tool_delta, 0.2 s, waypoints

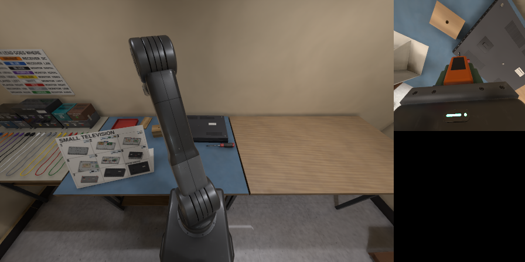R -185 549 665, 0 100 1, 71 -1 71, 42. Base. Head 0 45. Camera 757, 0 71 71, 100 0 0

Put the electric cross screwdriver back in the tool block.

R499499509501499500490
